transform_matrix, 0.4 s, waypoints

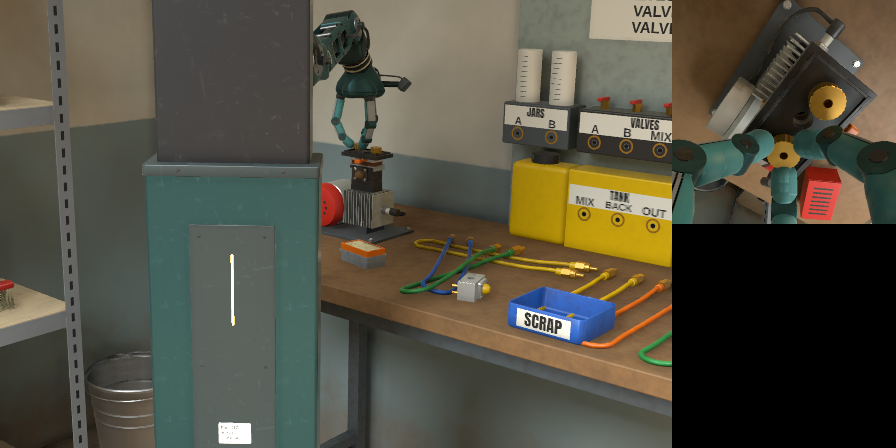R 563 -168 192, 0 1 -100, -84 54 0, 17, tips 0 -17 152, 14 8 152, -15 9 152. Base. Camera -1410 -169 505, 97 2 -24, 3 -100 1
matrix: -0.537 -0.844 -0.001 0.563 -0.844 0.537 0.006 -0.168 -0.005 0.004 -1.000 0.192; gripper: 0.017; thumb: 0.000 -0.017 0.152; index: 0.014 0.008 0.152; middle: -0.015 0.009 0.152
base: 0.000 0.000 0.000

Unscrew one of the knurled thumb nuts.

matrix: -0.826 -0.564 0.004 0.564 -0.564 0.826 0.005 -0.168 -0.006 0.002 -1.000 0.191; gripper: 0.019; thumb: 0.000 -0.018 0.152; index: 0.015 0.008 0.152; middle: -0.016 0.009 0.152
